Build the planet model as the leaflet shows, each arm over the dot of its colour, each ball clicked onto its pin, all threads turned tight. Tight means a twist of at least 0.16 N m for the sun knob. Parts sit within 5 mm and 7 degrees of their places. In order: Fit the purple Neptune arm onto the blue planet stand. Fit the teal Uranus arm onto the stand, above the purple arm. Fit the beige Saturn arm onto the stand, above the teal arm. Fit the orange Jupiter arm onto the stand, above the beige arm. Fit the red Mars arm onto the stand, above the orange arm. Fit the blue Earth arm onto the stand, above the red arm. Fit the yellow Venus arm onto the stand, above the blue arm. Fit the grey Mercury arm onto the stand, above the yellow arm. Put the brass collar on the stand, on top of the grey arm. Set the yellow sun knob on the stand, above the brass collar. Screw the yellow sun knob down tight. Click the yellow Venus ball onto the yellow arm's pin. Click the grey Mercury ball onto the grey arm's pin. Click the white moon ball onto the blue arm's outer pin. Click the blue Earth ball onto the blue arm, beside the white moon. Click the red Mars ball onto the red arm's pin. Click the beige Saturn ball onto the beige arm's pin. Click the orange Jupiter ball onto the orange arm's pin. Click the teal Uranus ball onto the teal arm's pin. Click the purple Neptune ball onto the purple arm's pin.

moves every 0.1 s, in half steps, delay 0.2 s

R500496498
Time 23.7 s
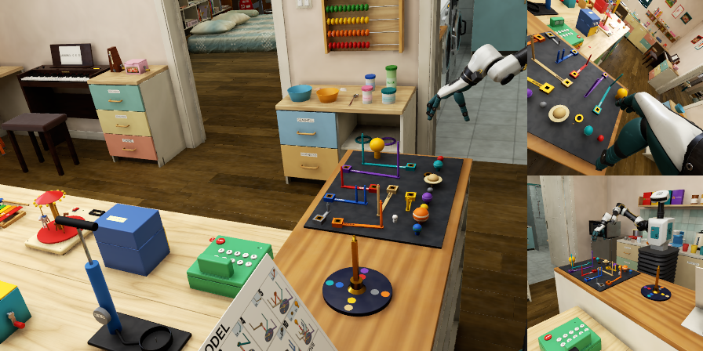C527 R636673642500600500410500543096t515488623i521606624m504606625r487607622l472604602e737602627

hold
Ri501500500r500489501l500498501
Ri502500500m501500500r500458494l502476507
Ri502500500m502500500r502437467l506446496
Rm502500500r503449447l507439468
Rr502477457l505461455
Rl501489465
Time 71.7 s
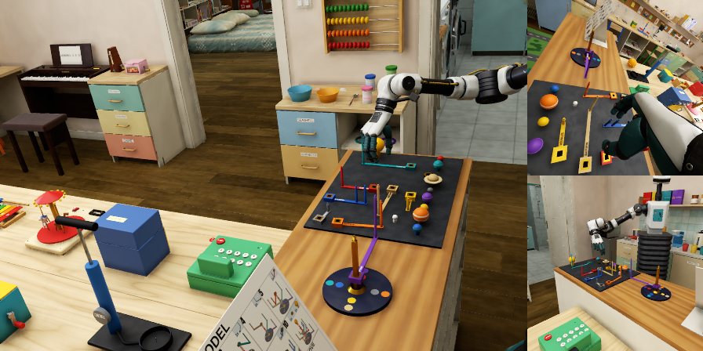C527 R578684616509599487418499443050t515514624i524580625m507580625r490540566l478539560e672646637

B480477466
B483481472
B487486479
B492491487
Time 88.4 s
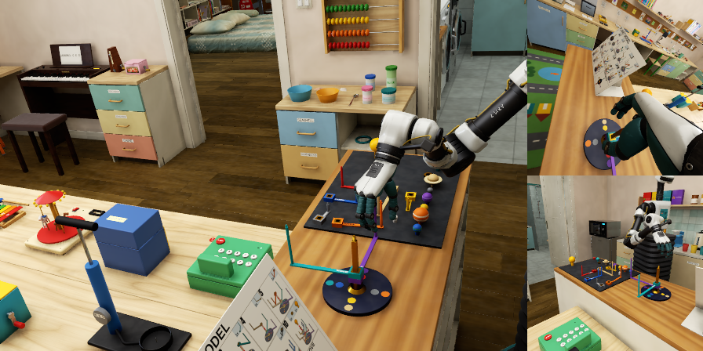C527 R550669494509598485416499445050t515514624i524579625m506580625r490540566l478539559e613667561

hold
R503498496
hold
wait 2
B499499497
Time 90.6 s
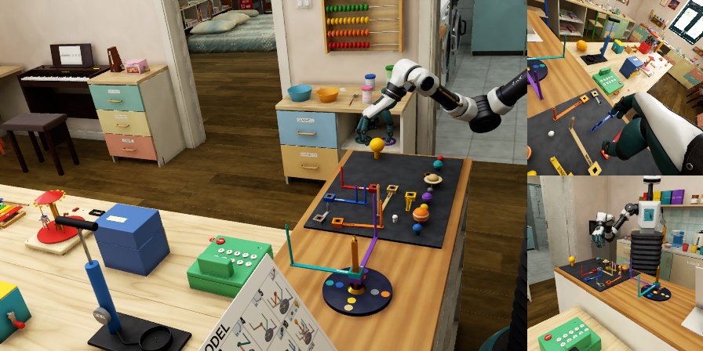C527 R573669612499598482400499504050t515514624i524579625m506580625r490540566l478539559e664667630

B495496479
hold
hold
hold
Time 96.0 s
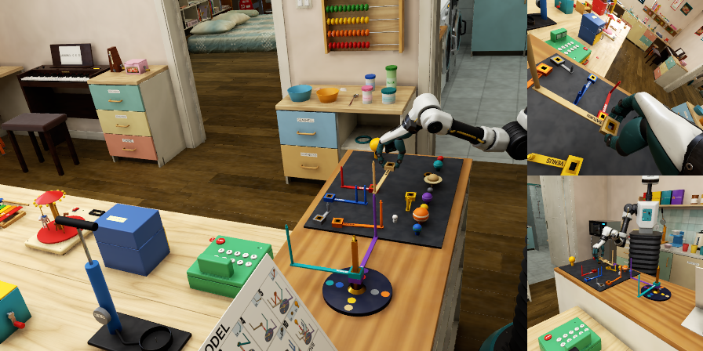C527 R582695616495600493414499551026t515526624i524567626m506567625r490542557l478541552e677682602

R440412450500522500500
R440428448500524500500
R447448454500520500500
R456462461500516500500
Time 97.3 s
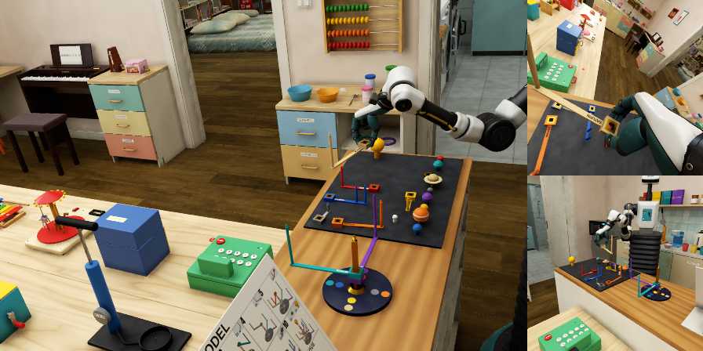C527 R560667600493600494431500572026t515526624i524567626m506567625r490542556l478542551e648661579

hold
R504498499
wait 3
R502494498500502500500 B501500503
B504500513
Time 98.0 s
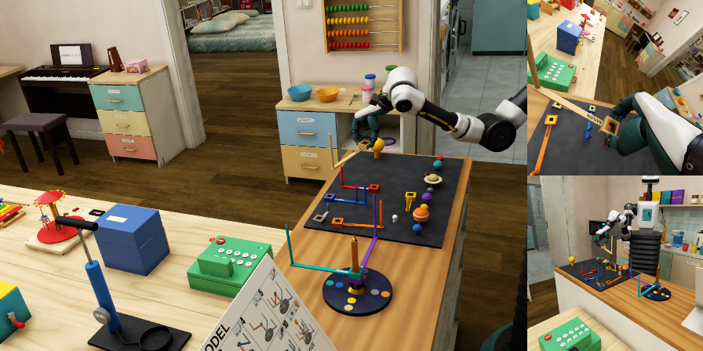C527 R560667600493600494430500572026t515526624i524567626m506567625r490542556l478542551e648661579

B507501527
B511502542
B515503554
B518504563
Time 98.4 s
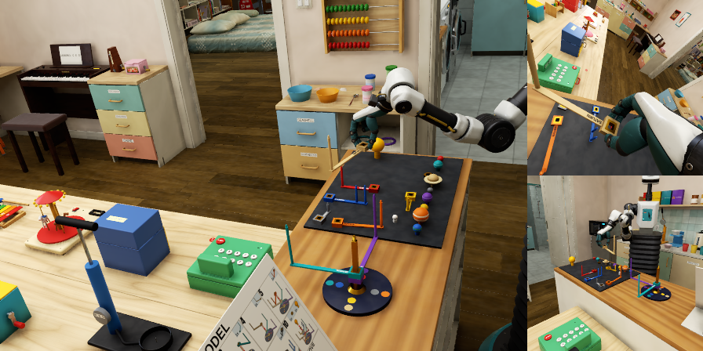C527 R557666594493600494428500570026t515526624i524567626m506567625r490542556l478542551e645661576

B519504569
B520504574
B519504573
B519504571
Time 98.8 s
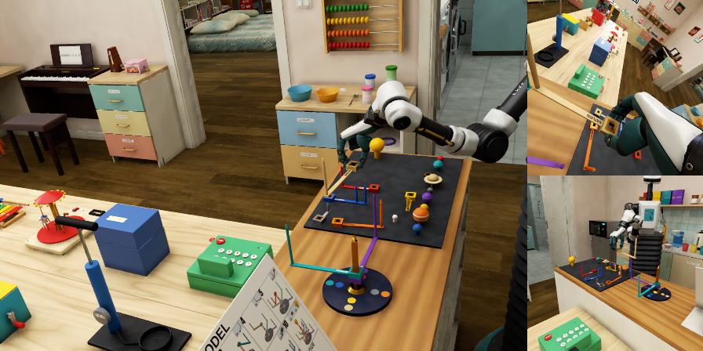C527 R542667556495600493415500553026t515526624i524567626m506567625r490542556l478542551e631661556

B517504563
B515503554
B512502543
B508502530
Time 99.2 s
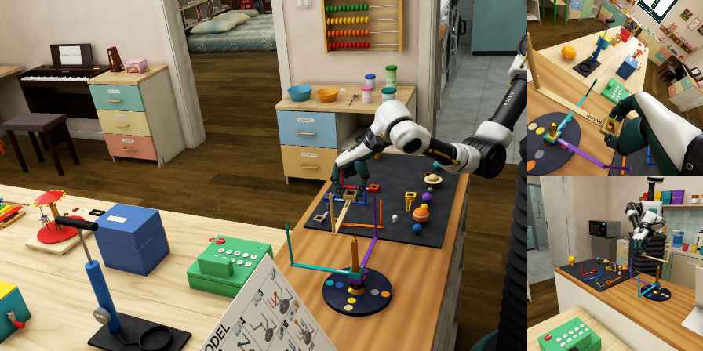C527 R537667523497600492407500537026t515526624i524567626m506567625r490542556l478542551e625661541

B503501514
hold
hold
hold
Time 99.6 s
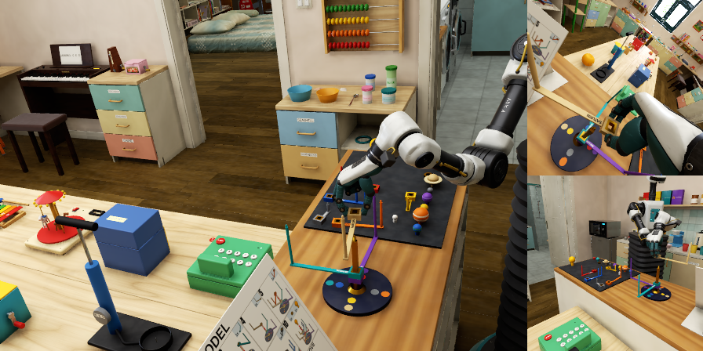C527 R536667505497600492404500528026t515526624i524567626m506567625r490542556l478542551e623661532

hold
hold
hold
R504496499i497482494m500486495r499501500
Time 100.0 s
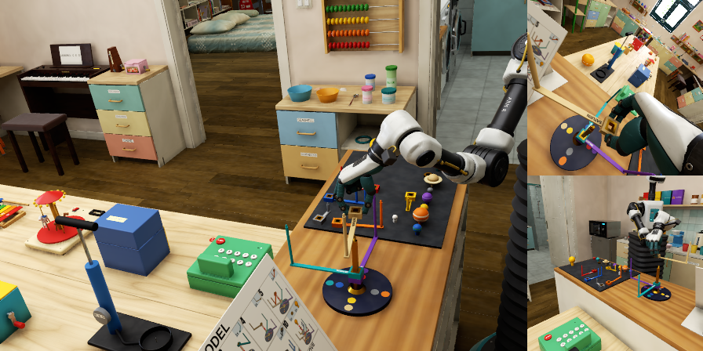C527 R537667506497600491404500528026t515526624i524567626m506567625r490542556l478542551e623661532

hold
hold
hold
R501494494500504500500
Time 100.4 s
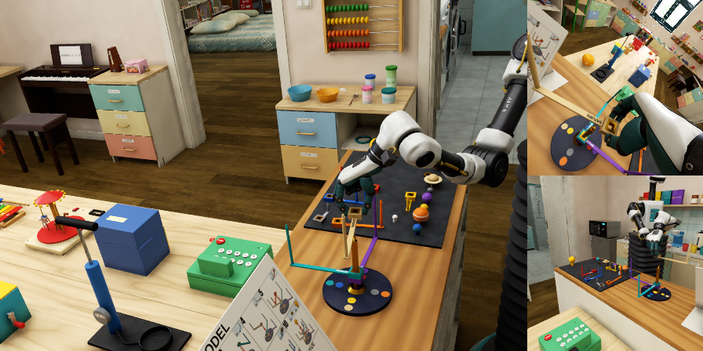C527 R537667505497600492404500528026t515526624i524567625m507567625r490543556l478542551e623661532

R500494490500508500500
R497500481500516500500
R496510477500520500500
R496520479500518500500
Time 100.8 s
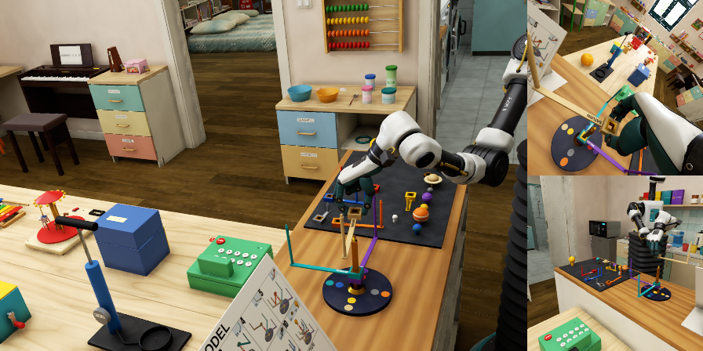C527 R536666504497600492405500531026t515526624i524567625m507567625r490543556l478542551e623660531

R499530486500512500500
R501528494
R502518498
R502506500500500502500
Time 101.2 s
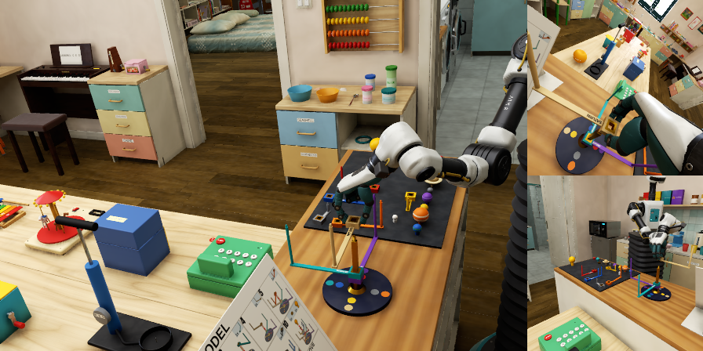C527 R535671501497600492409500542026t515526624i524567625m507567625r490543556l478542551e623658528

hold
hold
hold
hold
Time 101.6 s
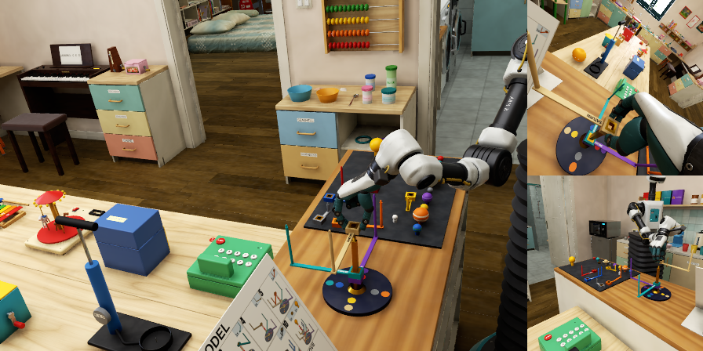C527 R535674500496600492409500542026t515526624i524567625m507567625r490543556l478542551e624659528

hold
R502494498
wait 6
R506502503498500502500
R505510505495502503500
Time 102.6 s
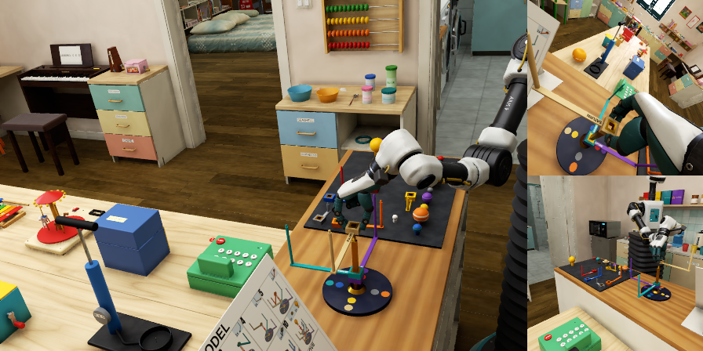C527 R535674500496600492409500542026t515526624i524567625m507567625r490543556l478542551e624659528

R505520505
R504526503
R502530500
R502530500
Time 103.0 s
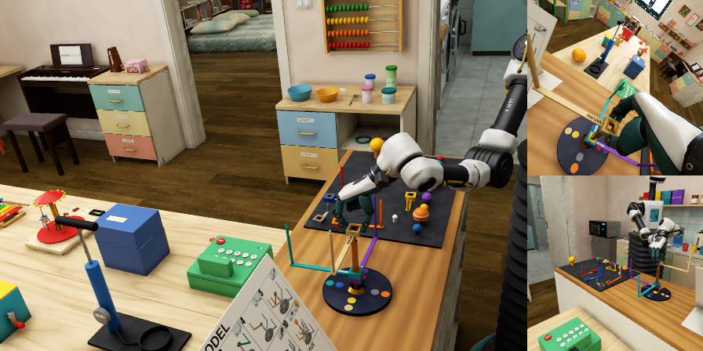C527 R535677501495599490410500543026t515526624i524567625m507567625r490543556l478542551e625661529

R504532499498500502500
R504536501496500501500
R504538501489500506500
R506540503482500509500
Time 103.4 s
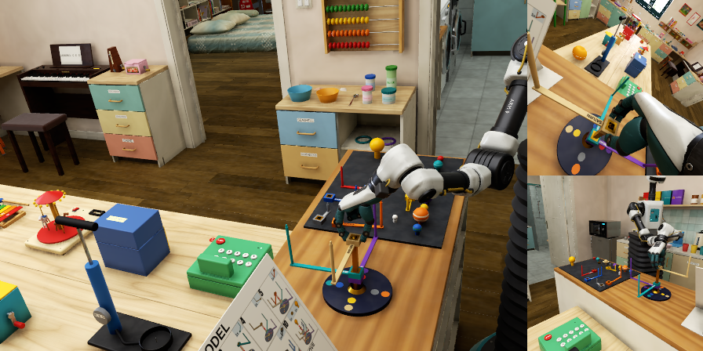C527 R535685501494599489410500543026t515526624i524567626m507567625r490543556l478542551e627664532

R506540503480500511500t505530489i498483494
R506540503480500509500
R506546503487500506500
R504550501493500503500
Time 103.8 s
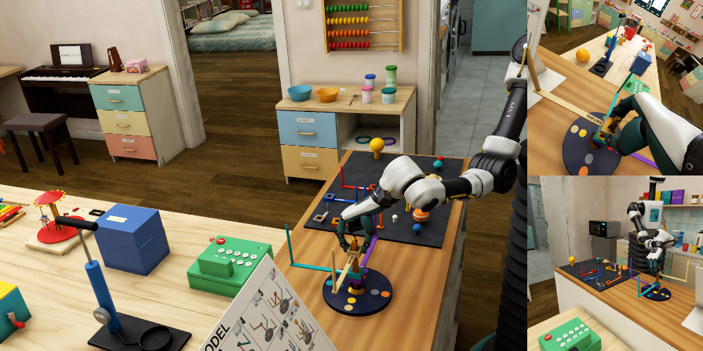C527 R535694501488597477410500543026t515526624i524567626m507567625r490543556l478542551e632671537

R504544499
R504536499
R504524499
R504514499
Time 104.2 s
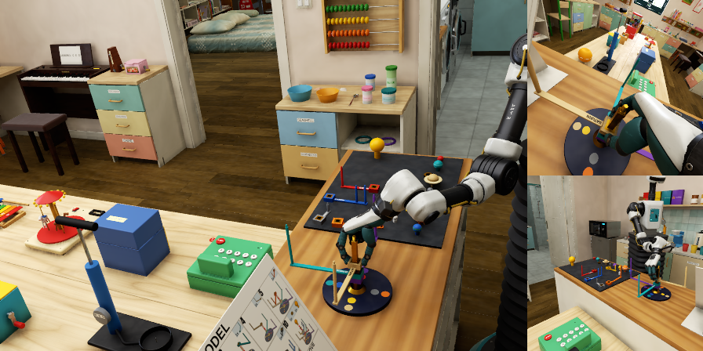C527 R535702501487596474410500543026t516526624i524567626m507567625r490543556l478542551e634673539

hold
hold
R502500498
hold
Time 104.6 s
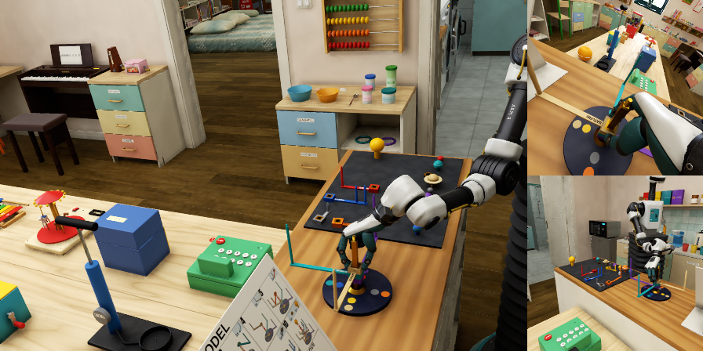C527 R535705501487596474410500543026t516526624i524567626m507567625r490543556l478542551e634673540

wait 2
Rt502518495i499489497m499491497
R504496499t500503500i500498500m500498500
Rt500498500i500502500m500502500
R504496499t500497500i500504500m500504500
R502494498t500493500i500507500m500507500r500499501l500499501
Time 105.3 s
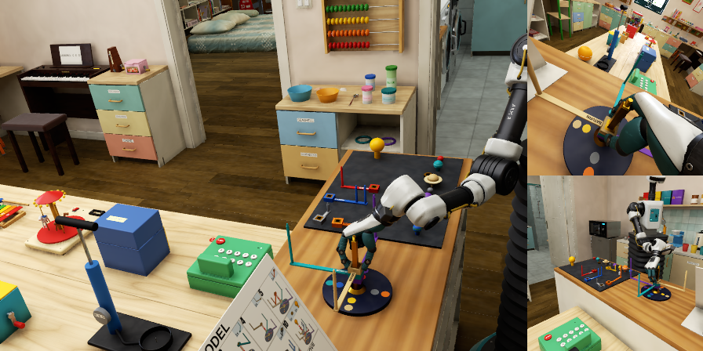C527 R535705501487596474410500543027t516525624i524567626m507567625r490543556l478542551e634673540

R502490498t500489500i499512499m500513500r501497503
R502480500t500492500i499509499m500509500r500498506l501498505
R502468500i500504500m500504500r500499505l501499504
R502444500l501498504
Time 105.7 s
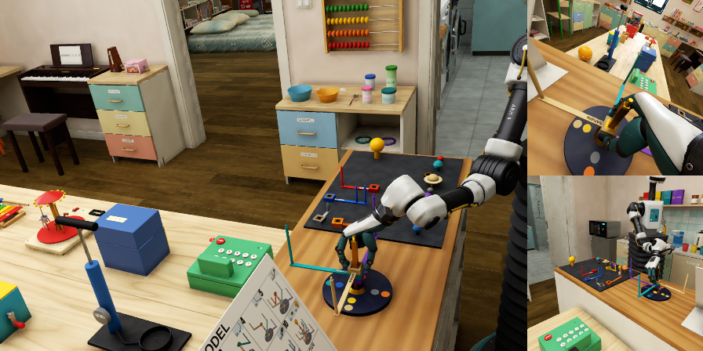C527 R535705501487596474410500543042t515518624i524575626m507576625r490541557l478541552e634673540

R502422498i500499500r500500502l500500504
R502406498r500500502l500500504
R504402501500498500500r500500502
R502412513502492500500r500500502
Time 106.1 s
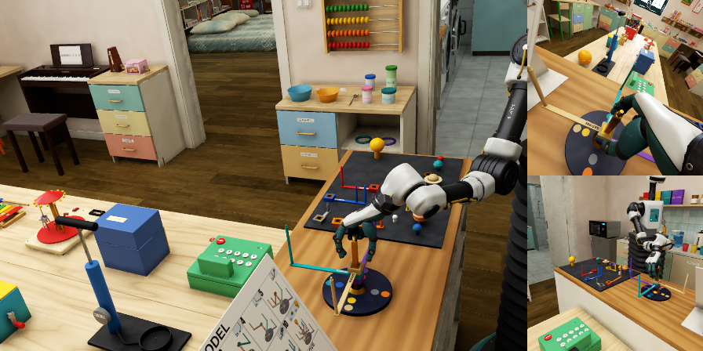C527 R535693501487596474410500543050t515514624i524579625m507580625r490540563l478539558e632671537

R499428526502482498500r500500502
R497446550504470499500
R496460568504456499500
R495478582506446499500
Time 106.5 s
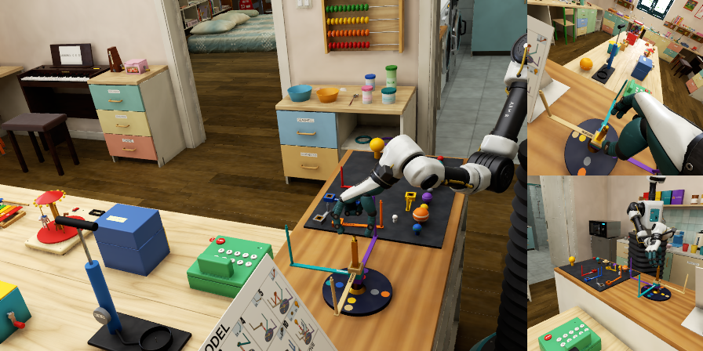C527 R535679504489596474407500538050t515514624i524579625m507580625r490540565l478539560e628669538

R494492588508442499500
R494502588508440499500
R494508588508440501500
R496516589506440501500
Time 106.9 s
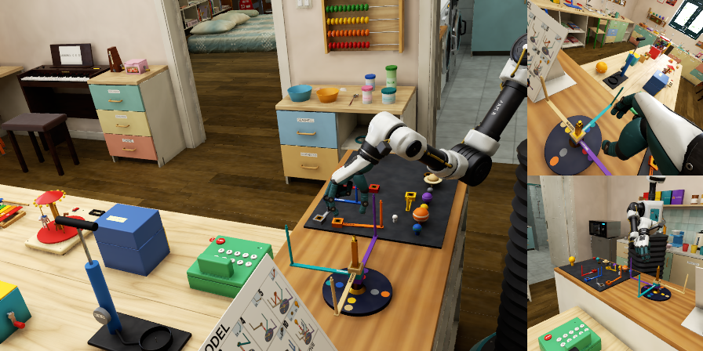C527 R534674519498597476400499504050t515514624i524579625m507580625r490540566l478539560e621671557

R496522589506440501500
R496528591506440503500
R496534591504440503500
R496542591504440503500
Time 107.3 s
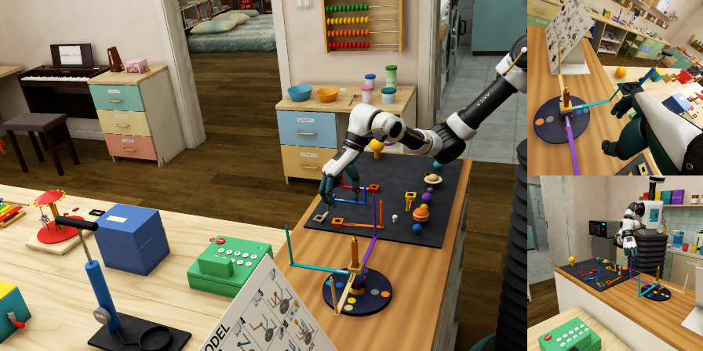C527 R533678538507598483407500462050t515514624i524579625m507580625r490540566l478539560e615667589

R494550590503442505500
R494560588503442507500
R494568586503442507500
R496576577503448505500
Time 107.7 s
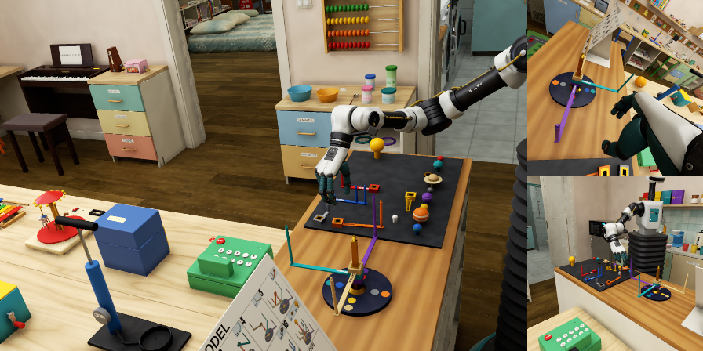C527 R532686556510599490431500428050t515514624i524579625m507580625r490540566l478539560e614655611

R497580562503458505500
R501574541501470504500
R502560525502482502500
R504540511502492502500
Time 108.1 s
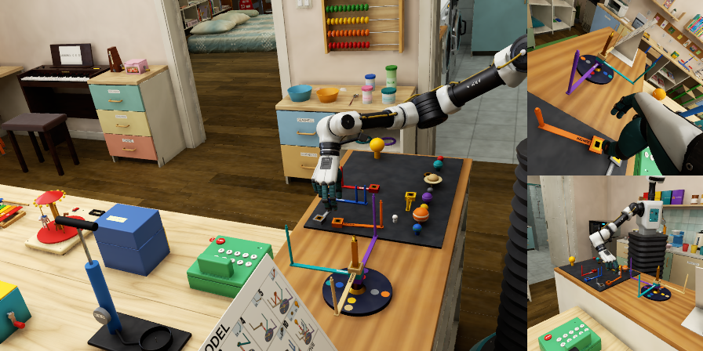C527 R531704574509599496463500407050t515514624i524579625m507580625r490540566l478539560e611653610

R504524503502496502500
R504512501
hold
hold
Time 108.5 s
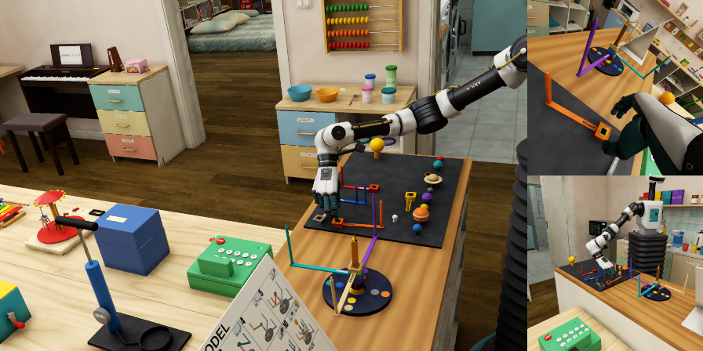C527 R531712576508600497469499405050t515514624i524579625m507580625r490540566l478539560e611654607

hold
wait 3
R504506499t500505500i500495500m499495500
R504518501
R504528501t499505500i500495500m500495500
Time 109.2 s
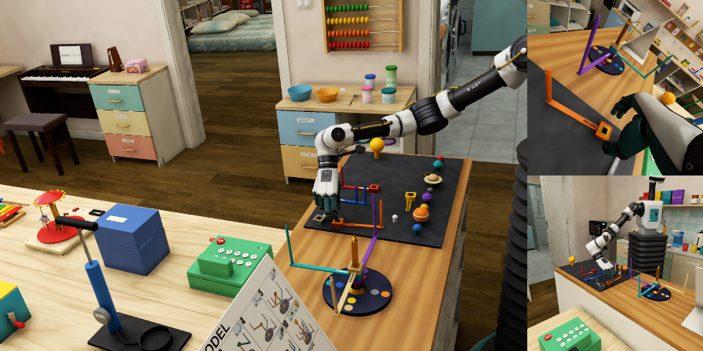C527 R531713576508600497469499405050t515514624i524579625m507580625r490540566l478539560e610655607

R502530500500502498500t499504500i500495500m500495500
R502524498t500504500i500496500m500495500
R504514499t500504500i500496500m500495500
R504506499t500504500i500496500m500495500
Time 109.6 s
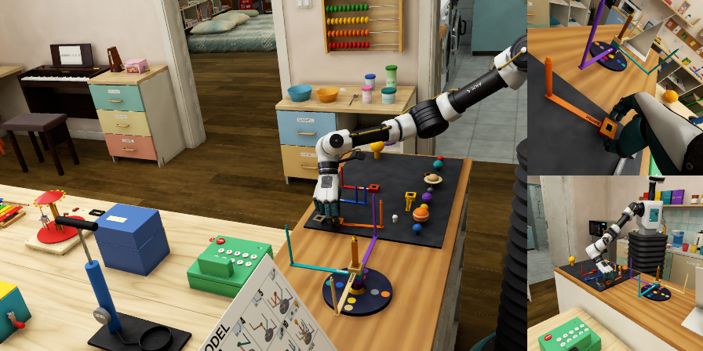C527 R531720576509600497469500405036t515520624i524571625m506572625r490540566l478539560e609656603

R504502501t500504500i500496500m500495500
Rt500504500i500496500m500499500
Rt500501500i500499500m500499500
Rt501512497i499495499m500494498r500500499l501500499
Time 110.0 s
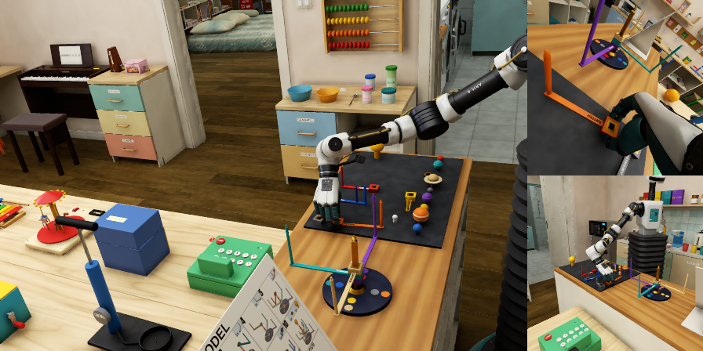C527 R531721576509600497468500405029t515523625i524568626m506568626r490540566l478539560e609656602

Rt502524493i499489497m500488495r500500497l501500497
Rt503531489i498485495m499484493
R504490499r500500497l501500497
R504478499t503530489i498484495m499484494r500500497l501500498
R502456498l501500498
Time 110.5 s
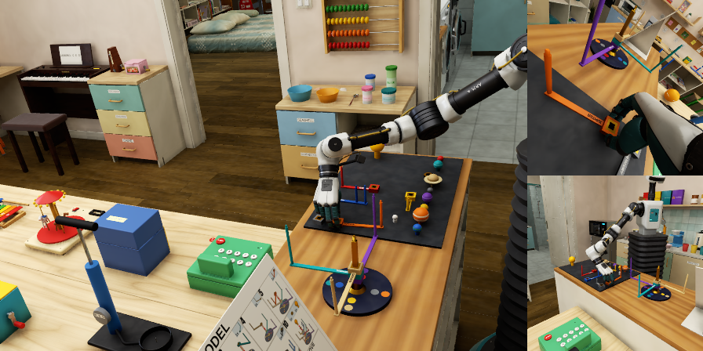C527 R531721576509600497468500405026t515526624i524567625m506567625r490540563l479539557e609656602

R503432496r500500497l500500498
R503406492
R504386487r500501497l500500498
R506376479
